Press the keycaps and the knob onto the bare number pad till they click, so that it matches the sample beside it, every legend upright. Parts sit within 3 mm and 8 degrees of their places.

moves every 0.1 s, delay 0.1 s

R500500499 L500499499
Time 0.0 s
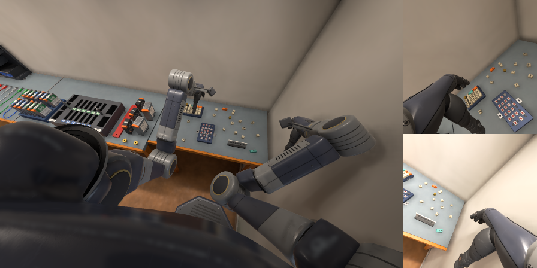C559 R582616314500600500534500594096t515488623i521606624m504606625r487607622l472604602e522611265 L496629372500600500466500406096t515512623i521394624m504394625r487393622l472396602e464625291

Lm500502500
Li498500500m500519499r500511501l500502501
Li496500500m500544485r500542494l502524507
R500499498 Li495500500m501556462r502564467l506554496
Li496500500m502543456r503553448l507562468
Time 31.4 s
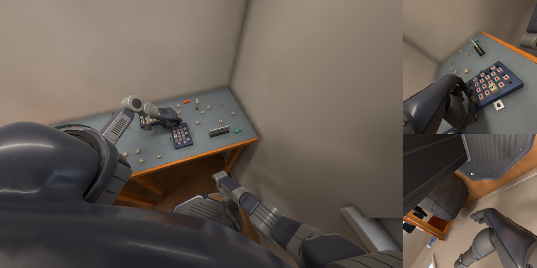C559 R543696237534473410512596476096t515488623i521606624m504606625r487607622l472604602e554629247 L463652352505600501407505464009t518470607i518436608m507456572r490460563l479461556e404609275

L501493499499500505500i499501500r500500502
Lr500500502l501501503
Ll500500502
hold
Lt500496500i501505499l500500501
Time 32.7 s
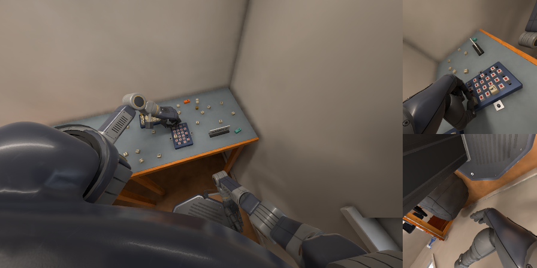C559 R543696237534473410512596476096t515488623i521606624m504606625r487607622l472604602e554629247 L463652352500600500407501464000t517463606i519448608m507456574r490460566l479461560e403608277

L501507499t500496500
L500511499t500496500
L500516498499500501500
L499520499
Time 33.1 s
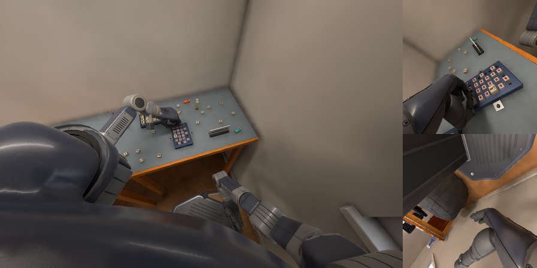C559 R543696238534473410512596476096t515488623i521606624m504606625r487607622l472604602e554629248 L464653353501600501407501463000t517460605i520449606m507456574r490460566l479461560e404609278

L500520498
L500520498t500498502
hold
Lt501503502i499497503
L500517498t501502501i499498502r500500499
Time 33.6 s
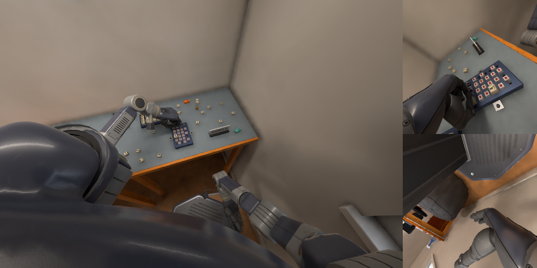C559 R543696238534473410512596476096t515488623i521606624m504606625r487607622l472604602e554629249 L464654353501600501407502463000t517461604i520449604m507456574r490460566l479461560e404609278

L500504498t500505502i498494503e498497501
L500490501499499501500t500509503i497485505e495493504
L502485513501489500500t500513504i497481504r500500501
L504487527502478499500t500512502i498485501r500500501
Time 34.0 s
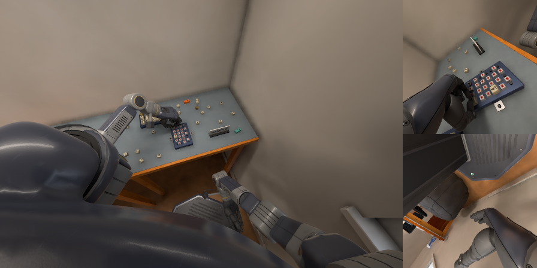C559 R543696237534473410512596475096t515488623i521606624m504606625r487607622l472604602e554629247 L464651354500600500410500457008t517469606i518437608m507456574r490460566l479461560e404608278

L506500543502468498500t500509502
L508512554502462497500t500505500
L507519550503464498500
L505518537503471499500e520510513
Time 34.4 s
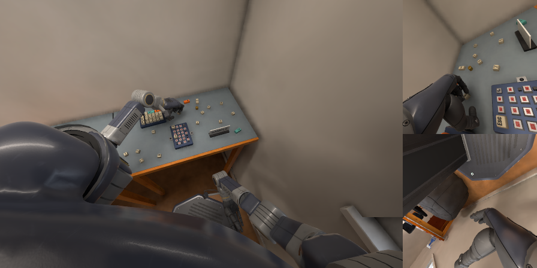C559 R543696237534473410512596476096t515488623i521606624m504606625r487607622l472604602e554629247 L466655375503600503442504419020t517478607i517429608m507456574r490460566l479461560e411612286

L503511519503484499500
hold
hold
L500499499
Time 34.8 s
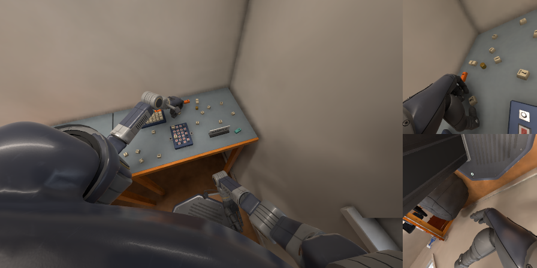C559 R543696237534473410512596476096t515488623i521606624m504606625r487607622l472604602e554629247 L467658380503600505454506412020t517478607i517429608m507456574r490460566l479461560e414613287

L499498499500499501500
L492490499500494501500
L482481497500489500500
L467478494499480500500
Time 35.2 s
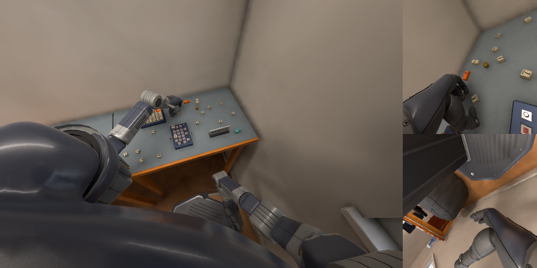C559 R543696237534473410512596476096t515488623i521606624m504606625r487607622l472604602e554629247 L463654380502600506461506408020t517478607i517429608m507456574r490460566l479461560e413614285

L454479492498472500500
L443483491498468500500e497505483
L436486490498466501500e497503484
L433489490498465501500e499502488
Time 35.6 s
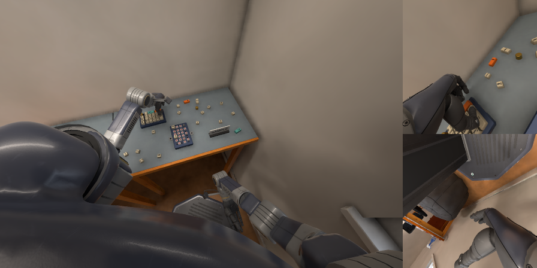C559 R543696237534473410512596476096t515488623i521606624m504606625r487607622l472604602e554629247 L443647377501600504500504400020t517478607i517429608m507456574r490460566l479461560e413616280

L434493490498465500500e499501492
L440497490498466500500e499500497
L448499491498469500500e499499502
L462503494499477500500
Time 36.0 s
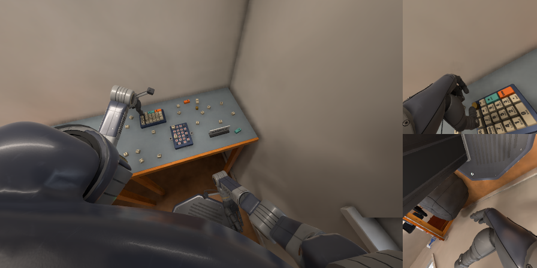C559 R543696237534473410512596476096t515488623i521606624m504606625r487607622l472604602e554629247 L416645373500600501549501413020t517478607i517429608m507456574r490460566l479461560e413617275

L476506496499485500500
L489505497499493501500
L497501498500498501500
hold
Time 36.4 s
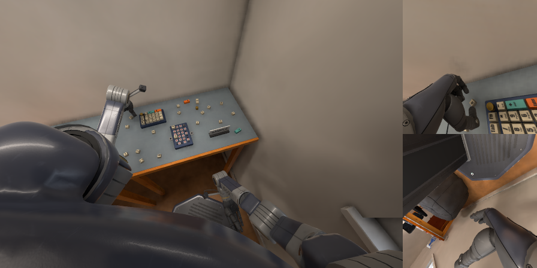C559 R543696237534473410512596476096t515488623i521606624m504606625r487607622l472604602e554629247 L406647372500600500565500424020t517478607i517429608m507456574r490460566l479461560e413617276

L501499499
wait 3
L501499499
hold
hold
L509495501500498500500
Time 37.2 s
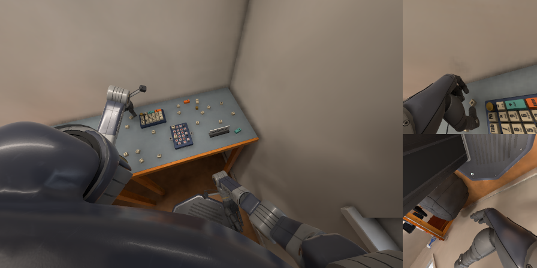C559 R543696237534473410512596476096t515488623i521606624m504606625r487607622l472604602e554629247 L407647372500600500565500424020t517478607i517429608m507456574r490460566l479461560e413617276

L520491502501496500500
L535492504501494501500
L548497505501491501500e511499524
L559501507501489501500e516498531
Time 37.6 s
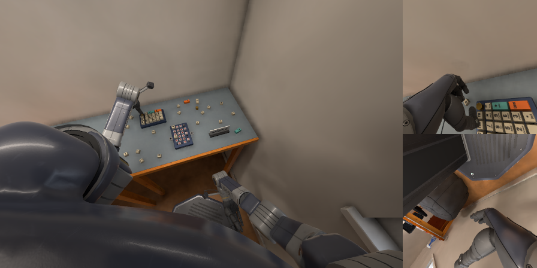C559 R543696237534473410512596476096t515488623i521606624m504606625r487607622l472604602e554629247 L418644374499600501570501429020t517478607i517429608m507456574r490460566l479461560e415617280

L565505508501489502500e522498536
L567509509501489502500e529496539
L566512509501489501500e533494539
L562515508501489501500e536493536
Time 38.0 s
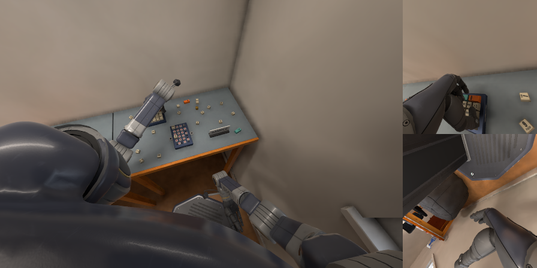C559 R543696237534473410512596476096t515488623i521606624m504606625r487607622l472604602e554629247 L448648378496600502582504443020t517478607i517429608m507456574r490460566l479461560e428615299

L554517506501490501500e536493530
L540518504501492501500
L526518502501495500500
L513512501
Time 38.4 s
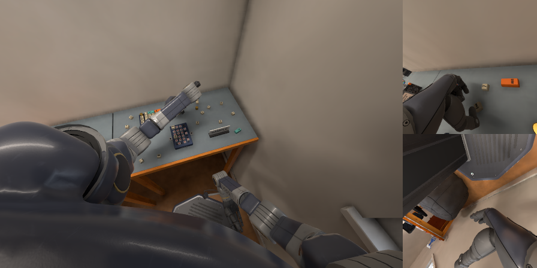C559 R542696237534473410512596476096t515488623i521606624m504606625r487607622l472604602e554629247 L465656380494600502588506453020t517478607i517429608m507456574r490460566l479461560e439613307

hold
hold
hold
hold
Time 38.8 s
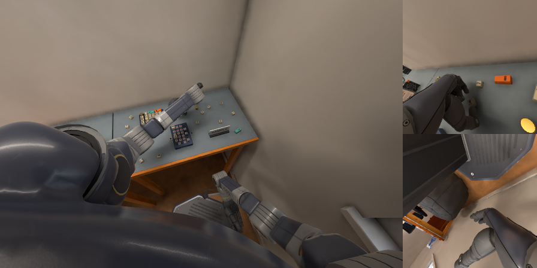C559 R542696237534473410512596476096t515488623i521606624m504606625r487607622l472604602e554629247 L467658381495600503589506454020t517478607i517429608m507456574r490460566l479461560e442613308

hold
L500500496500501500500t500495500i501505500
L499502494
L499504495500501500500i500505500
L499505498i500505500
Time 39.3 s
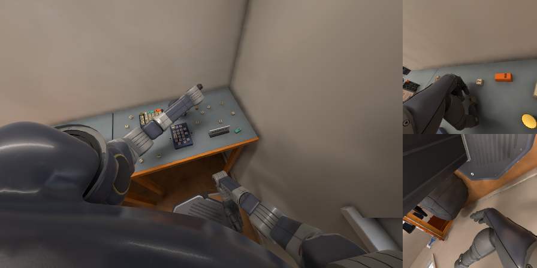C559 R542696237534473410512596476096t515488623i521606624m504606625r487607622l472604602e554629247 L467659379495600503588506453014t517474607i517433608m507456574r490460566l479461560e441614307

L500503499t500498500i500505500
L501501499i500505500
Lt501497500i501505500
Lt501496500i501505500
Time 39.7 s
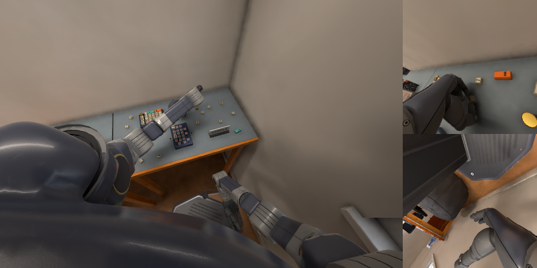C559 R542696237534473410512596476096t515488623i521606624m504606625r487607622l472604602e554629247 L467660379495600503588506453009t517471607i518439608m507456574r490460566l479461560e441615306

Lt500496500i501505500
Lt500496500i501505500
Lt500499498i500502498r500500499l500500499
Lt500498497i500503497m500500497r500500497l501500497
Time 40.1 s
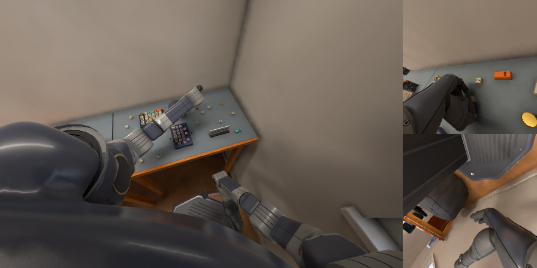C559 R542696237534473410512596476096t515488623i521606624m504606625r487607622l472604602e554629247 L467660379495600503588506453006t517469608i519441609m507456574r490460566l479461560e441615306

L500498499
L500495497500501500500t500496498i501505498m500500497r500500497
L502486488500507500500t500496499m500500497r500500497l500500497
L505478476500515500500
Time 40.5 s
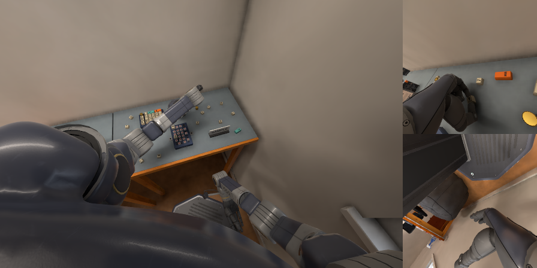C559 R542696237534473410512596476096t515488623i521606624m504606625r487607622l472604602e554629247 L467657377495600503586506449005t518469607i518441609m507456571r490460563l479461556e439615304

L507476461500524501500m500500497r500499497l500499498e477514469
L510478450500530501500e475517457
L511484449500529500500m500500497l500499499e480517452
L510491453500527500500e489516449
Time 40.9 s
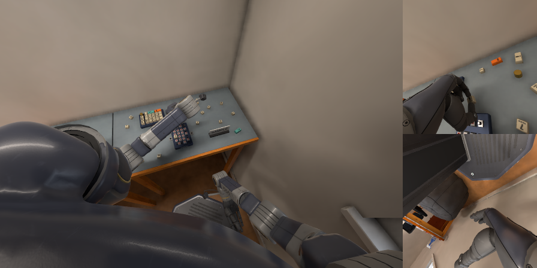C559 R543696237534473410512596476096t515488623i521606624m504606625r487607622l472604602e554629247 L471648359496600505559506420005t518469607i518441609m507456568r490459560l479460554e430622288

L509498459500524500500r500499499e493513449
L508507467500520500500e488505459
L506512477499515500500e483497475
L502508487499508500500e488496489
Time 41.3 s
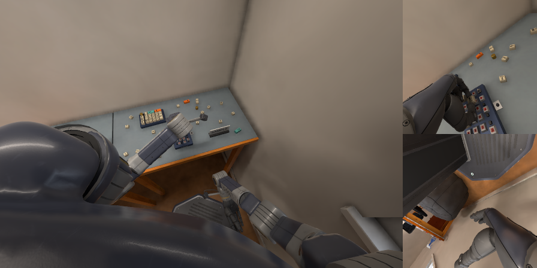C559 R542696237534473410512596476096t515488623i521606624m504606625r487607622l472604602e554629247 L474649346498600507535507406005t518469607i518441609m507456566r490459559l479460554e427625272

Le496498497
L500500499
hold
hold
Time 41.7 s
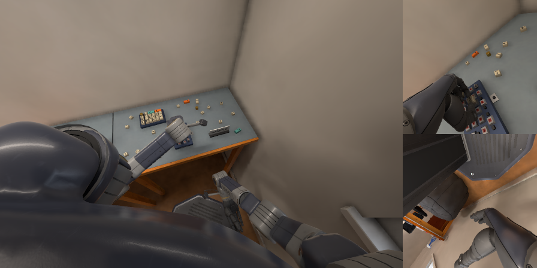C559 R543696237534473410512596476096t515488623i521606624m504606625r487607622l472604602e554629247 L475651344498600506530506405005t518469607i518441609m507456566r490458559l479460554e424624269

L500500499
L499500499
hold
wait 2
L501502498500496500500
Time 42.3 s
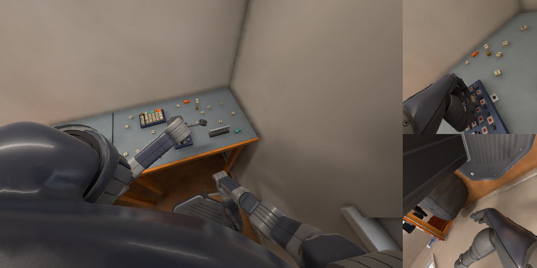C559 R543696237534473410512596476096t515488623i521606624m504606625r487607622l472604602e554629247 L475651344498600506531506405005t518469607i518441609m507456566r490458559l479460554e424624269

L501506498500493500500
L501506498500495500500
L500505499
hold
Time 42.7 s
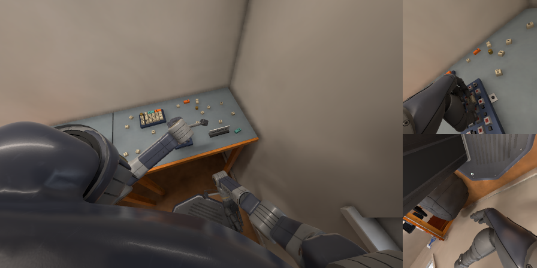C559 R542696237534473410512596476096t515488623i521606624m504606625r487607622l472604602e554629247 L475653344498600505537506407005t518469607i518441609m507456566r490458559l479460554e426625269

hold
hold
Lt500498499i500503499
Lt499500500i500501500
Lt500502500i500498500
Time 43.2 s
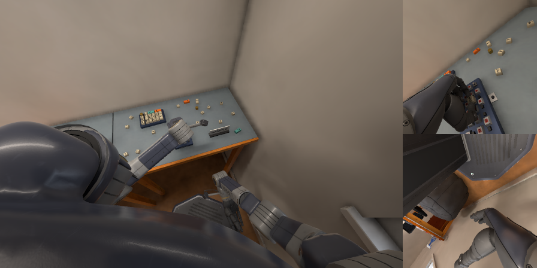C559 R543696237534473410512596476096t515488623i521606624m504606625r487607622l472604602e554629247 L475654344498600505537506407005t518469607i518441609m507456566r490458559l479460554e426625269

Lt500503500i500497500
hold
Lt500500499i499497500m500500502r500500502l500500501
L500499499t500498499i500498499m500500505r500501504l500500503
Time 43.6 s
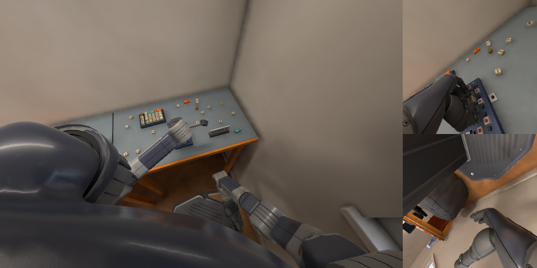C559 R543696237534473410512596476096t515488623i521606624m504606625r487607622l472604602e554629247 L475654344498600505537506407010t518471607i518438609m507456566r490458559l479460554e426625269

L500498499i500499499m500500506r500501505
L500495499499499500500m499500505r500501504l500500503
L500491499496499498500m499500503
L501492499495500498500m500500502r500500502l500500502
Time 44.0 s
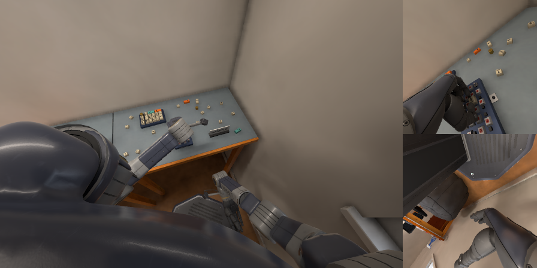C559 R543696237534473410512596476096t515488623i521606624m504606625r487607622l472604602e554629247 L475652344498600504538504407008t518469606i518436608m506456572r490460564l478460557e427626269

hold
L500499499m500500501
L500499499500500500500l501501501
L500499499
hold
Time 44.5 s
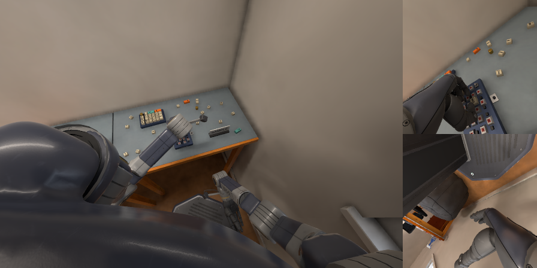C559 R543696237534473410512596476096t515488623i521606624m504606625r487607622l472604602e554629247 L475651344500600500537500407008t518469606i518436608m506456574r490460566l479461559e430627269

Lt500495500i500505500
hold
L500501500i501505500
Li501506500
L500501499
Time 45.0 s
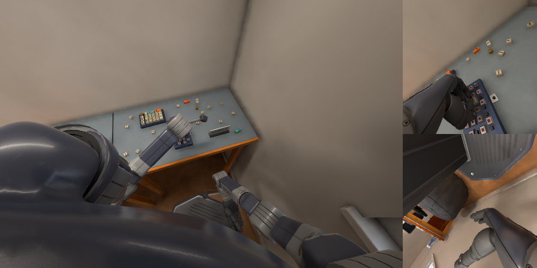C559 R543696237534473410512596476096t515488623i521606624m504606625r487607622l472604602e554629247 L475651344500600500537500407001t518465606i519441608m506456574r490460566l479461559e430627269

L501501499t500499500i500505500
L500502499t500498500i500505499
L500502499t500498500
L500505499t500497500
